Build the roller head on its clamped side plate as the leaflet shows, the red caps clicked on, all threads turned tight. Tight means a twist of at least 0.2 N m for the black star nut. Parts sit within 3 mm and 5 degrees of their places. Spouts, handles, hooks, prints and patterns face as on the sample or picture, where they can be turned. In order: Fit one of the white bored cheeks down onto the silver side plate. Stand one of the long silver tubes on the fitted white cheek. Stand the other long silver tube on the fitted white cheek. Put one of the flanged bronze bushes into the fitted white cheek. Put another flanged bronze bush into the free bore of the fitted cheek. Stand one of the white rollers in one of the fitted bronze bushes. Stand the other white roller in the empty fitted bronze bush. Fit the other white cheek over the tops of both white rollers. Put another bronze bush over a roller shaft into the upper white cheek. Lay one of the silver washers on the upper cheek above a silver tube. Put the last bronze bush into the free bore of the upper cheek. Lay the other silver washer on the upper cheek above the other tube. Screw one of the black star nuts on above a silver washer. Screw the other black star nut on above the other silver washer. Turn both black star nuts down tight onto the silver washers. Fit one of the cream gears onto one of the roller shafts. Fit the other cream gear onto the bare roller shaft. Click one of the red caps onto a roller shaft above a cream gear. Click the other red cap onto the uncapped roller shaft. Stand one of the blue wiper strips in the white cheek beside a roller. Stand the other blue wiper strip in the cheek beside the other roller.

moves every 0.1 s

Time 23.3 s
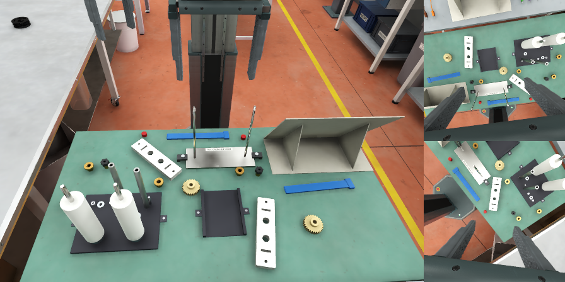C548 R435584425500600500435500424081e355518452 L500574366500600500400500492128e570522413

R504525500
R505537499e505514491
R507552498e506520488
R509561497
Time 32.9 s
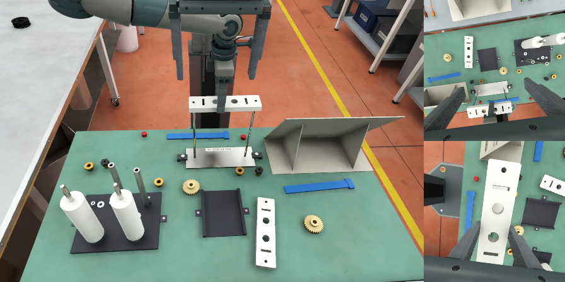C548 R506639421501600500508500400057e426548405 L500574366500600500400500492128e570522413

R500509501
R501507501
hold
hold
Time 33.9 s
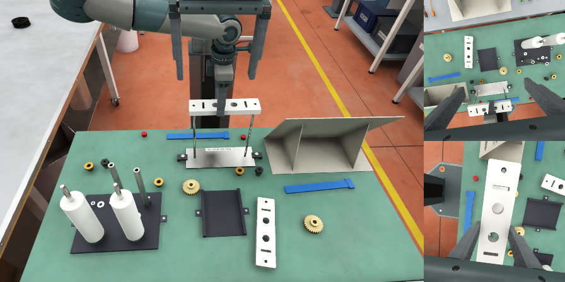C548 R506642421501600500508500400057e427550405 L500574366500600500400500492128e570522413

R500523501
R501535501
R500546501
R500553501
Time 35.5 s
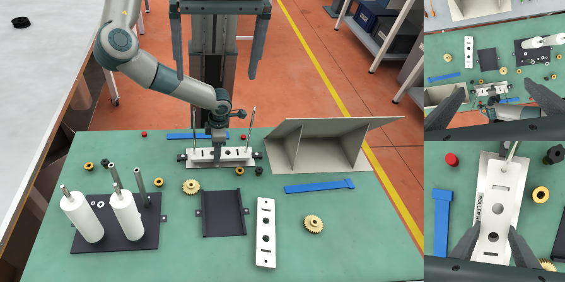C548 R506704421501600500508500400057e435589417 L500574366500600500400500492128e570522413

R500508501
hold
hold
hold
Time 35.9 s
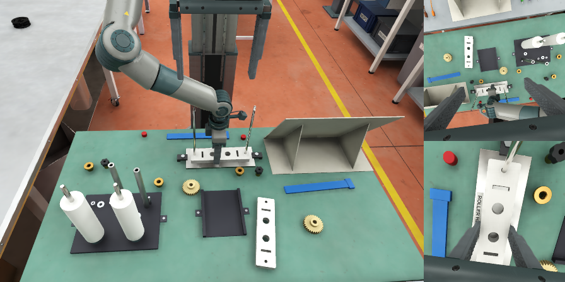C548 R506705421500600500508500400057e436590418 L500574366500600500400500492128e570522413

R500502501500500499514 L504502502
R500501501 L509505503
R500496501 L519511506
R500487501 L529516509
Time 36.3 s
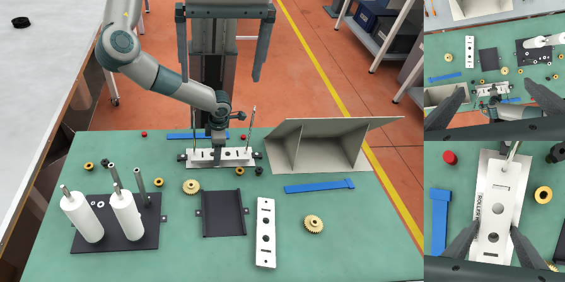C548 R506705421501600500508500400071e436590418 L504577366500600500400500492128e572523413

R500475501e498483490 L541524512
R500463500e495476487 L550529513
R500449498 L555533514
R498440493 L558535514
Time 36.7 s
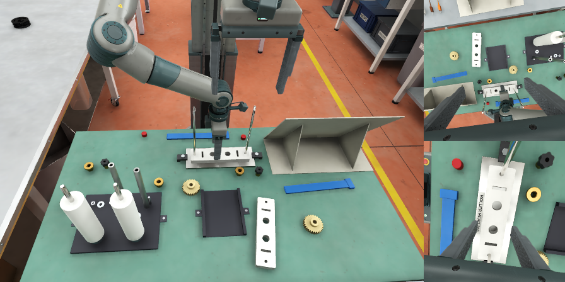C548 R506693420501600499508499400071e434583415 L520586370500600500400500492128e588529415

R493437484 L557535515
R487439475 L557536516
R479446465501499501500 L557535516
R473453458 L557535515
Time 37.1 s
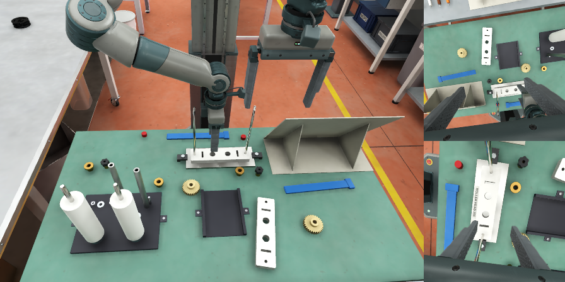C548 R501673412501600500508500400071e426570410 L539598374500600500400500492128e607537421

R466457456e468460494 L557535515
R462459457500501500500e464461497 L557535514
R459459459 L557536515
R456461461500501500470 L557535515
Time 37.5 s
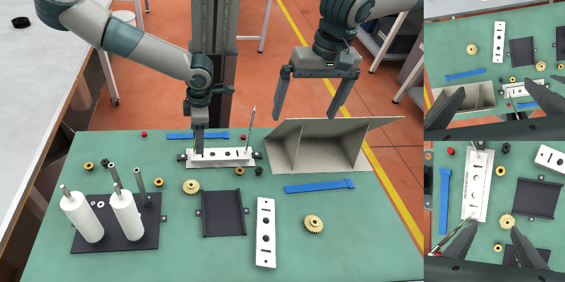C548 R489660398501600500508500400071e415557409 L558610377500600500400500492128e622543430

R454463461 L553533514
R453465460 L549530513
R452468459 L541525511
R451470459 L533520509
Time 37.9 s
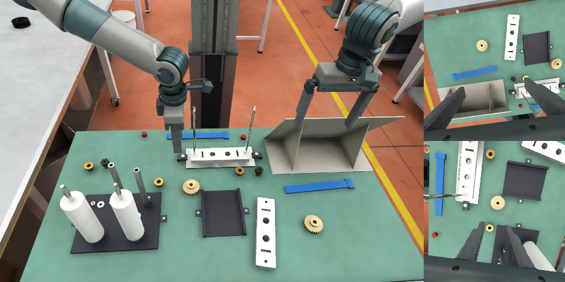C548 R473649384501600500508500400041e402547412 L574620381500600500400500492128e634549439

R449471459 L523514506
R450472461e475480510 L515509505
R454474463 L508505503
R459479468 L503501502
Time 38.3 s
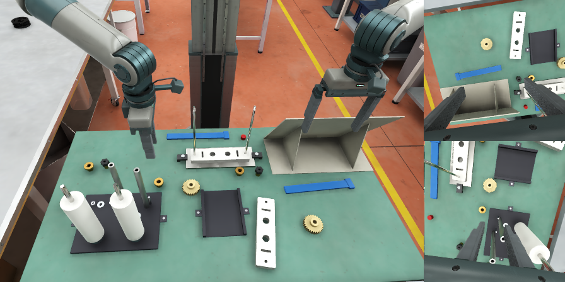C548 R457640372501600500508500400041e392541416 L579624382500600500400500492128e638550443

R467490473
R474503479
R483517487
R490525493
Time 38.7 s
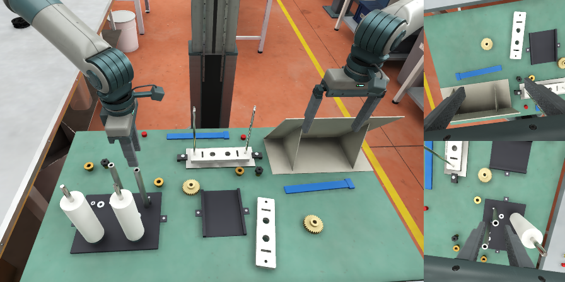C548 R449641365501600501508500400041e389541418 L579624382500600500400500492128e638550443

R496524498
R499518500
R500510501
hold
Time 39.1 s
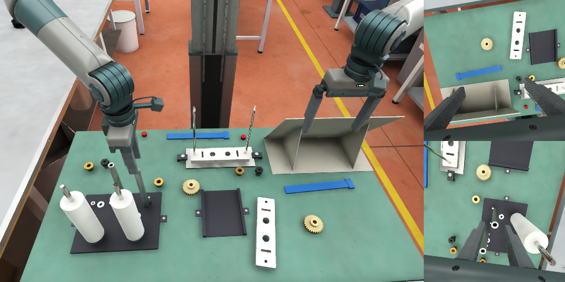C548 R448647365500600500508500400041e390545417 L579624382500600500400500492128e638550443

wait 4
L500499502
L500498503
hold
hold
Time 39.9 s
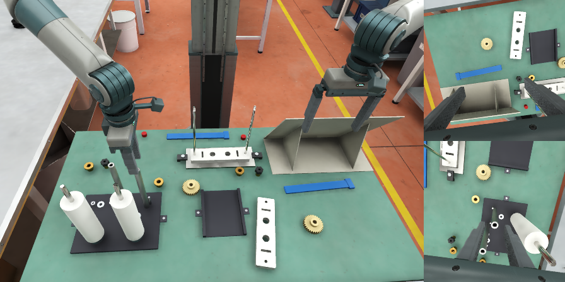C548 R448648365500600500508500400041e390545417 L579624382500600500400500492128e638550444

hold
hold
R500503501
R500508501
R500518501
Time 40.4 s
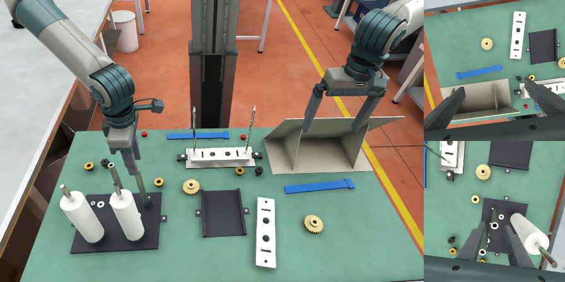C548 R448649364500600500508500400041e391546417 L579623382500600500400500492128e638550444

R500527501500499500500
R500534501
R500537500
R500534501
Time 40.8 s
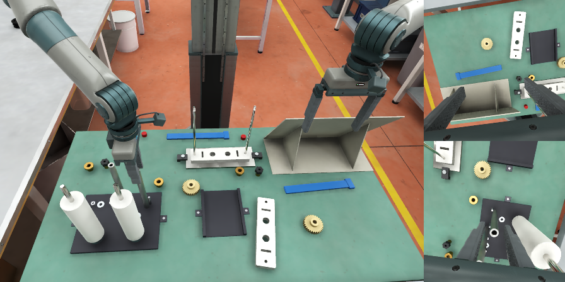C548 R448660364500600501509501400041e393552417 L579623382500600500400500492128e638550444

R500529501
R500520501
R500514502
hold
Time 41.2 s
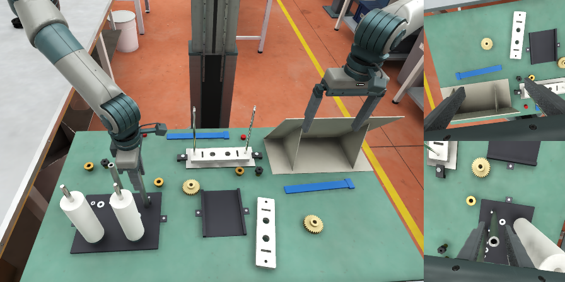C548 R448668364500600500509500400041e396557417 L579623382500600500400500492128e638550444

hold
hold
R500499501500500500460
R500499501500500500460
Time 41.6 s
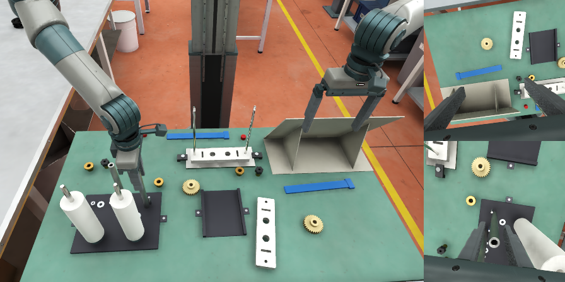C548 R448668364500600500509500400024e396557417 L579623382500600500400500492128e638550444

R500499501500500500461
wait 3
R500494501
R500487501e501491498
R500473501
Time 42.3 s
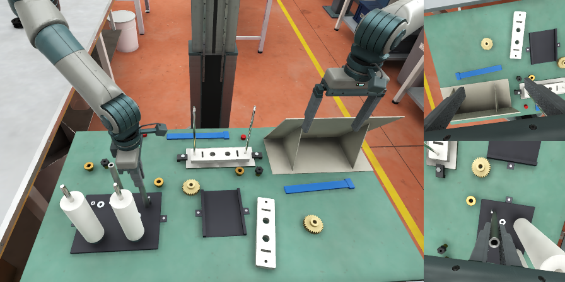C548 R448667364500600500509500400017e395557417 L579623382500600500400500492128e638550444

R500460502
R501446502
R504436504
R510432509
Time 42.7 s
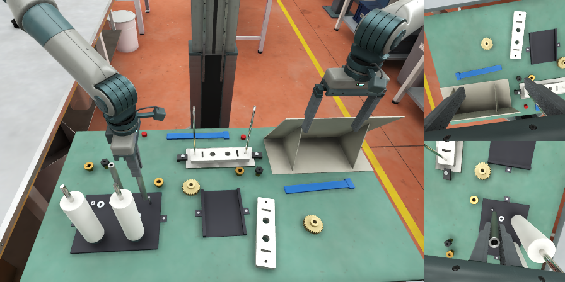C548 R449655364500600500509500400017e392547417 L579623382500600500400500492128e638550444

R519435516
R531444525
R541455532e512473492
R549464538
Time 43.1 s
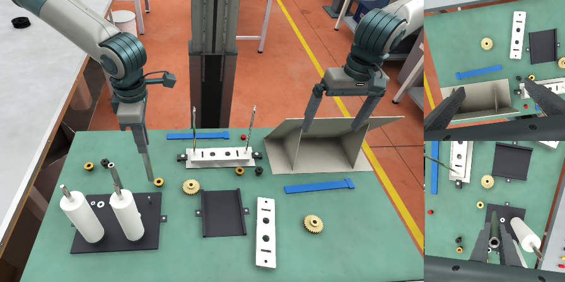C548 R457633371500600500509500400017e391537417 L579623382500600500400500492128e638550444

R553470541
R555473543
R555475543
R555474542
